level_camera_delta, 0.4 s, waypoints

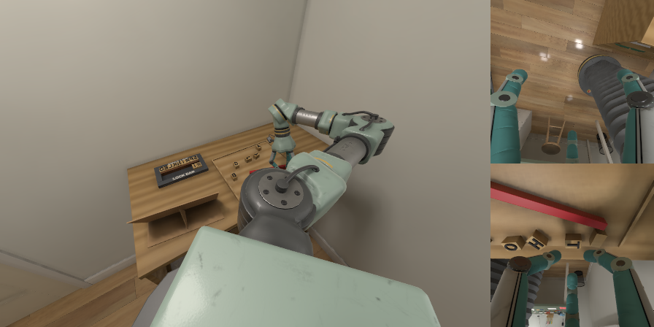R 174 496 498, 18 94 -30, 98 -17 6, 40, tips 0 -28 146, 24 15 147, -24 14 146. L -429 327 -129, 0 100 0, 27 0 96, 142, tips 0 82 147, 71 -41 147, -71 -41 147. Base. Head -74 43. Camera 1415, 0 68 73, 100 0 0

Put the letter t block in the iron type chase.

R501514500499501499501t500499500i500500500m500500500 L500500500500500500500 B500500500
